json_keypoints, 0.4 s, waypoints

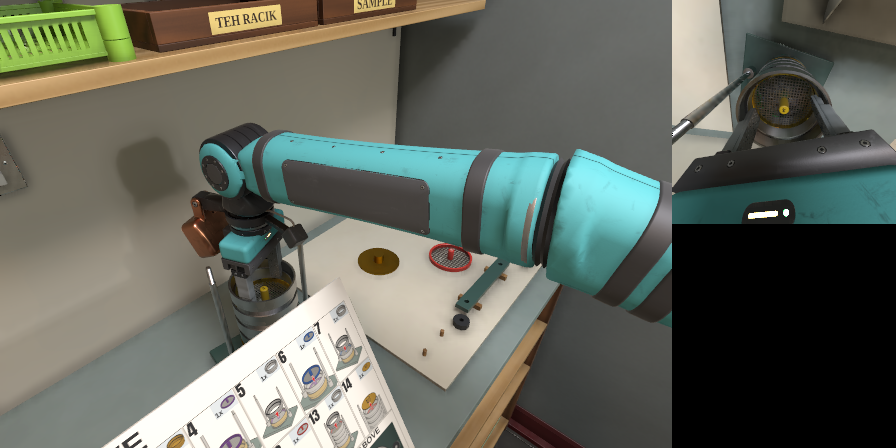R 724 272 970, 0 0 -100, -59 81 0, 73. Base. Camera 252 413 1407, 71 -43 -56, -54 -84 -3
{"arm": {"points": [723.8, 272.1, 1090.4, 751.3, 234.8, 970.4, 696.6, 309.5, 970.3]}, "base": [0.0, 0.0, 0.000]}

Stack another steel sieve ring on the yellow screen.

{"arm": {"points": [723.6, 272.4, 1115.8, 739.3, 251.1, 995.8, 708.2, 293.6, 995.8]}}
